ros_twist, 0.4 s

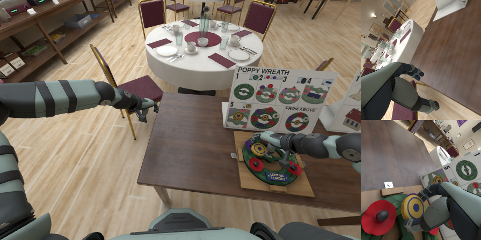R 380 -342 76, 0 2 -100, 93 37 0, 51, tips 13 6 105, 20 69 105, 6 69 105, -9 35 48. L 560 113 98, 0 0 -100, -81 58 0, 60, tips 12 -3 105, 20 -76 105, 6 -76 105, -8 -34 56. Base. Camera 129 -5 603, 62 -3 -79, -5 -100 0

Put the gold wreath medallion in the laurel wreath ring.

right_twist: {linear: {x: -0.040, y: -0.134, z: -0.029}, angular: {x: 0.00, y: 0.00, z: -0.39}}
right_gripper: {position: 0.036}
right_thumb: {thumb_x: 0.000, thumb_y: 0.000, thumb_z: 0.000}
right_index: {index_x: 0.000, index_y: 0.000, index_z: 0.000}
right_middle: {middle_x: 0.000, middle_y: 0.000, middle_z: 0.000}
right_ring: {ring_x: 0.000, ring_y: 0.000, ring_z: 0.000}
left_twist: {linear: {x: 0.000, y: 0.000, z: 0.000}, angular: {x: 0.00, y: 0.00, z: 0.00}}
left_gripper: {position: 0.060}
left_thumb: {thumb_x: 0.000, thumb_y: 0.000, thumb_z: 0.000}
left_index: {index_x: 0.000, index_y: 0.000, index_z: 0.000}
left_middle: {middle_x: 0.000, middle_y: 0.000, middle_z: 0.000}
left_ring: {ring_x: 0.000, ring_y: 0.000, ring_z: 0.000}
cmd_vel: {linear: {x: 0.000, y: 0.000}, angular: {z: 0.000}}
